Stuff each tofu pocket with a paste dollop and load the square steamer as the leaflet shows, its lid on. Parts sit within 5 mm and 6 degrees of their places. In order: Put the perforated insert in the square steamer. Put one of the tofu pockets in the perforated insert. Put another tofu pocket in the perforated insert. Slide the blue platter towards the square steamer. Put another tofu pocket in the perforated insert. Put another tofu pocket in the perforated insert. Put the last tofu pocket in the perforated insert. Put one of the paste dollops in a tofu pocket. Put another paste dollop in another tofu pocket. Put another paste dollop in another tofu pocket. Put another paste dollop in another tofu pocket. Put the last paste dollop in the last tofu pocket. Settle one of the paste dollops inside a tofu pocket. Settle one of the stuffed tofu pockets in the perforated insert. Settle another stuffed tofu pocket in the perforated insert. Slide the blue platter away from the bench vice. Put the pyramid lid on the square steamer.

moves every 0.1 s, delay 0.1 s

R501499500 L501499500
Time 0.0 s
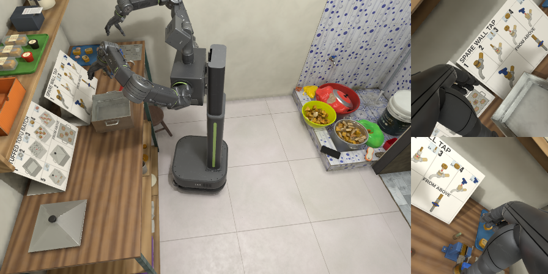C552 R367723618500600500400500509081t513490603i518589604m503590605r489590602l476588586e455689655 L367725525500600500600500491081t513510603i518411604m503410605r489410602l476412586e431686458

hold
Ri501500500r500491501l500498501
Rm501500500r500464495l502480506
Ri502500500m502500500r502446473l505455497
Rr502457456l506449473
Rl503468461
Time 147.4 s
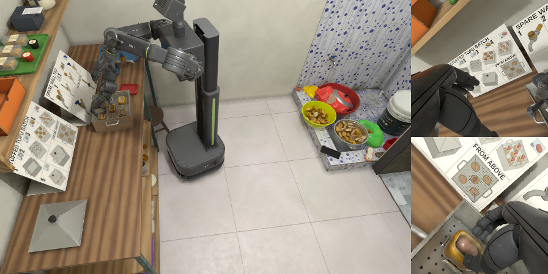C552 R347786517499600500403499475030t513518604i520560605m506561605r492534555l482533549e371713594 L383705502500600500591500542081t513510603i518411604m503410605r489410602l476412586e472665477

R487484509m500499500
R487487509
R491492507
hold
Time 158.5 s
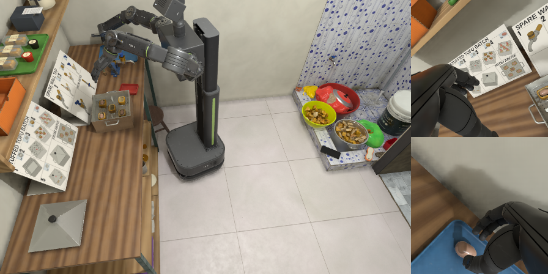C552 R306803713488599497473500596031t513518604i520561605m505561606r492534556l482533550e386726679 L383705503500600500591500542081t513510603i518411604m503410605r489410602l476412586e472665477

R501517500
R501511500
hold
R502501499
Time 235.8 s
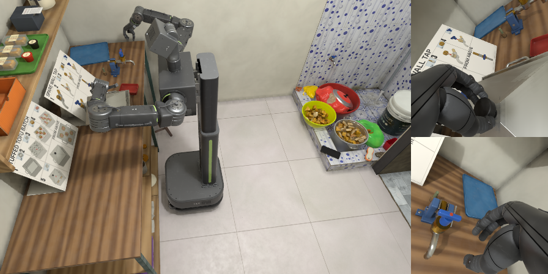C552 R377751652500600500405500531029t512519604i520560605m505560605r492534555l482533550e472724634 L357762524494600506563509423024t513480605i520444606m505443605r491464547l482465543e395702433

hold
hold
hold
L502498498
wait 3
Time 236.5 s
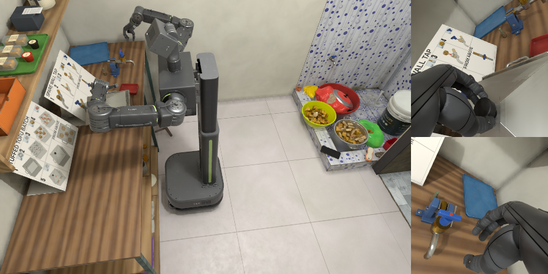C552 R377751652500600500405500531029t512519604i520560605m505560605r492534555l482533550e472724634 L357762524494600506563509423024t513480605i520444606m505443605r491464547l482465543e395702433

L503499503
L504500507e498498509
L505500513500500499500e496499515
L506500517e496498517
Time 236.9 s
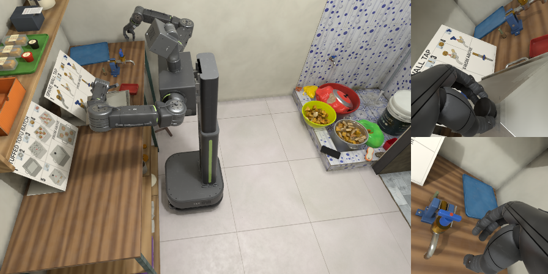C552 R377751652500600500405500531029t512519604i520560605m505560605r492534555l482533550e472724634 L357762525494600506563509423024t513480605i520444606m505443605r491464547l482465543e395702433

L506500519500501499500
L507501517
L505500513
L505500510
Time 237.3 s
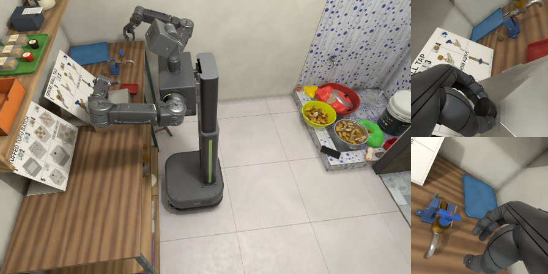C552 R377751652500600500405500531029t512519604i520560605m505560605r492534555l482533550e472724634 L359763532496600506563508423024t513480605i520444606m505443605r491464547l482465543e393702439

L503499505500500500500
hold
hold
hold
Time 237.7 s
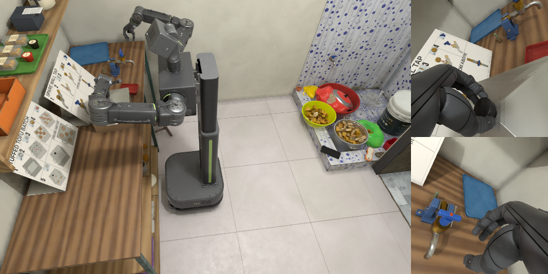C552 R377751652500600500405500531029t512519604i520560605m505560605r492534555l482533550e472724634 L360763534496600506563507423024t513480605i520444606m505443605r491464547l482465543e393702441

L501499499
L501500499499501500500
L501501499
L501502499t501478492i499512496m500509496r500499500
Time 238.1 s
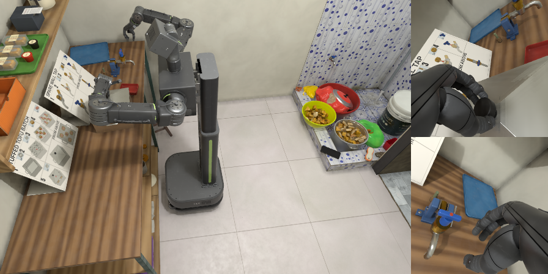C552 R377751652500600500405500531029t512519604i520560605m505560605r492534555l482533550e472724634 L360763534496600506562507422024t513480605i520444606m505443605r491464547l482465543e393702441

L501504499
L501506499
L501506499
L501505499
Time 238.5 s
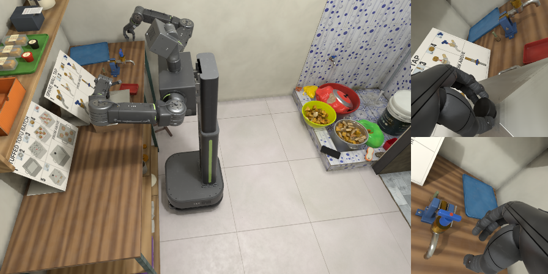C552 R377751652500600500405500531029t512519604i520560605m505560605r492534555l482533550e472724634 L359765534496600505562506422023t512479604i521444605m505443605r491464547l482465543e392703442

L502503499
hold
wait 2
L501499499
L501497499t503479493
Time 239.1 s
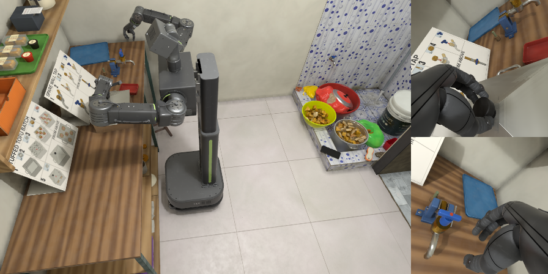C552 R378751652500600500405500531029t512519604i520560605m505560605r492534555l482533550e472724634 L359766534496600505562507422023t511479604i521444605m505442605r491464547l482465543e392704442

L501493499
L501491499
L502491499
hold
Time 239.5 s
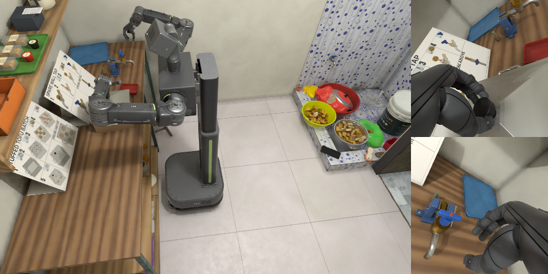C552 R377751652500600500405500531029t512519604i520560605m505560605r492534555l482533550e472724634 L359765534496600505562507422023t512479604i521444605m505442605r491464547l482465543e392703442

hold
Lt504479493m500510496
hold
hold
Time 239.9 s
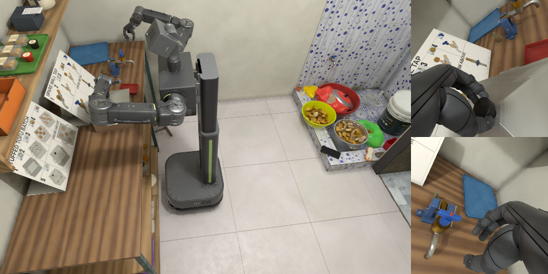C552 R378751652500600500405500531029t512519604i520560605m505560605r492534555l482533550e472724634 L360764534496600505562507422023t512479604i521444605m505442605r491464547l482465543e393703442

L501499499501499500500
L502499499501498501500
L502499499501497501500
L502499500501498501500
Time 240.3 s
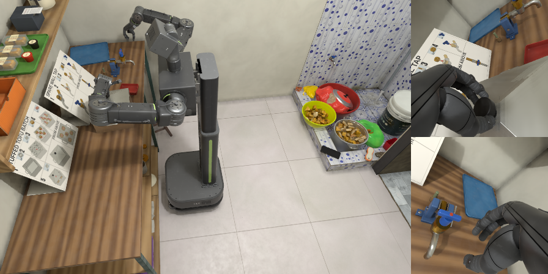C552 R377751652500600500405500531029t512519604i520560605m505560605r492534555l482533550e472724634 L359764534496600506563507423023t513479604i521444605m505443604r491464547l482465543e393703441

hold
hold
hold
hold
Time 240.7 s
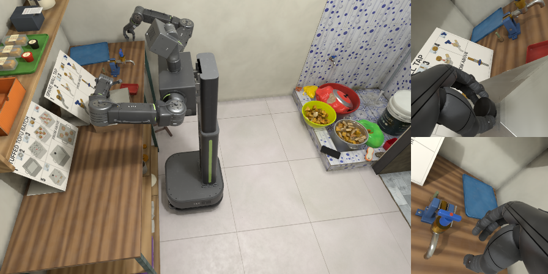C552 R377751652500600500405500531029t512519604i520560605m505560605r492534555l482533550e472724634 L360764534495600507564508424023t513479604i521444605m505443604r491464547l482465543e392703441

hold
L501499498500501500500
L501499498500502500500
L501499498500503500500
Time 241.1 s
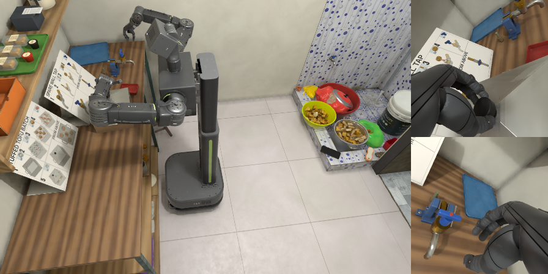C552 R377751652500600500405500531029t512519604i520560605m505560605r492534555l482533550e472724634 L360764534495600507564508424023t513479604i521444605m505443604r491464547l482465543e392703441

hold
L502499499500502501500
hold
hold
